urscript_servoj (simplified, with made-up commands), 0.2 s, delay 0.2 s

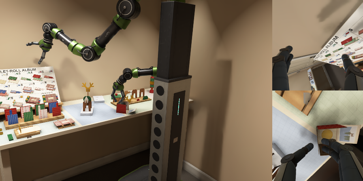R joints -50 -7 91 -14 -46 -157, 349 77 88, -1 1 -100, -83 -56 0, 21, tips 0 -20 145, 12 18 146, -12 18 146. L joints 29 36 86 0 -105 0, 710 565 450, 74 40 -54, -47 -26 -84, 126, tips 0 75 145, 12 -74 147, -12 -74 147. Torso joints 818. Base. Camera -943 1130 641, 69 -67 -27, -69 -73 4
right: servoj([-0.8799, -0.1213, 1.5946, -0.2422, -0.8042, -2.7392])
right: rq_move(213)
right: set_thumb([0.000, -0.020, 0.145])
right: set_index([0.012, 0.018, 0.146])
right: set_middle([-0.012, 0.018, 0.146])
left: servoj([0.5014, 0.6370, 1.4961, 0.0034, -1.8259, -0.0012])
left: rq_move(0)
left: set_thumb([0.000, 0.075, 0.145])
left: set_index([0.012, -0.074, 0.147])
left: set_middle([-0.012, -0.074, 0.147])
set_torso([0.818])
set_base([0.000, 0.000, 0.0000])

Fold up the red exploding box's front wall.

right: servoj([-0.8784, -0.1229, 1.6360, -0.2300, -0.8471, -2.7545])
right: set_thumb([0.000, -0.019, 0.145])
right: set_index([0.012, 0.018, 0.147])
right: set_middle([-0.012, 0.018, 0.147])
left: servoj([0.5015, 0.6374, 1.4944, 0.0035, -1.8251, -0.0013])
set_base([0.000, 0.000, 0.0002])
